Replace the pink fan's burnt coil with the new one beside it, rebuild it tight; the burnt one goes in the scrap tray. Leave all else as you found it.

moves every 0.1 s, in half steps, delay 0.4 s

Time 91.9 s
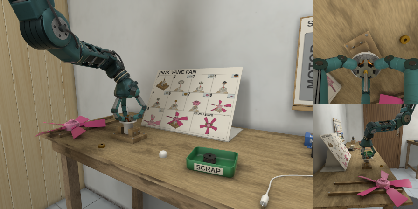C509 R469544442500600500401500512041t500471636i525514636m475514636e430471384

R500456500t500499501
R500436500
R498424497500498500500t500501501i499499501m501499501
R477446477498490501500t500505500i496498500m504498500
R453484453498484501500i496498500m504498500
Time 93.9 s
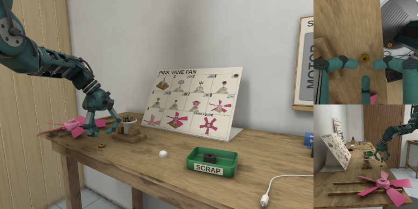C509 R447551421500600500402500480035t500474637i522513636m478513636e419478354

R500542500t500505500i498499501m502499501
R500536500t500507500i496498501m504498501
R500528500i496498500
R500516500t500504500i495497500m505497500
Rt500501498i496498497m504498497
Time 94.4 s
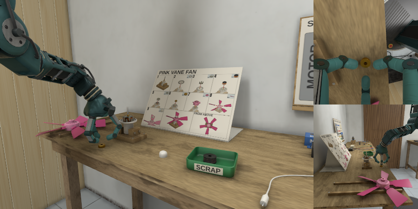C509 R447559421500600500402500480034t500475637i522513636m478513636e419478356

Rt500508494i487493491m513493491
Rt500513491i481489485m518489485
Rt500513491
Rt500512492i483490487m517490487
R500494500500498500500t500510494i485491489m515491490
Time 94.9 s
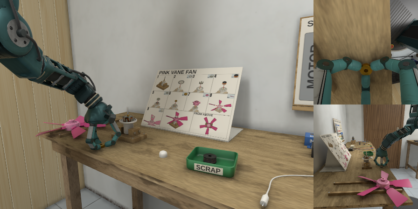C509 R447563421500600500402500480020t500482635i516509635m484509635e420478358

R500472500500492500500t500509495i486492490m514492491
R503446500500488500500t500508495i487493491m512493491
R507424505500478500500t500507496i489493493m511494493
R513410513500470500500t500506496i490494493m509494493
R524408524500466500500t500505497i491495494m508495494
